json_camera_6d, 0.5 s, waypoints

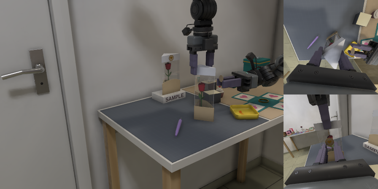R 305 -44 979, -95 14 -29, -32 -29 90, 24. L 214 -87 930, 4 95 31, 95 -14 29, 52. Base. Camera 408, -5 -95 -32
{"right": {"position": [0.305, -0.044, 0.979], "rotation": [-0.046, -0.947, -0.319, -0.320, -0.288, 0.902], "gripper": 0.024}, "left": {"position": [0.214, -0.087, 0.930], "rotation": [-0.322, -0.283, 0.904, 0.946, -0.137, 0.294], "gripper": 0.052}, "base": [0.000, 0.000, 0.000]}

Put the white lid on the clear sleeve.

{"right": {"position": [0.306, -0.044, 0.979], "rotation": [-0.047, -0.947, -0.319, -0.320, -0.288, 0.902], "gripper": 0.023}, "left": {"position": [0.215, -0.081, 0.932], "rotation": [-0.322, -0.290, 0.901, 0.946, -0.142, 0.292], "gripper": 0.050}, "base": [0.000, 0.000, 0.000]}
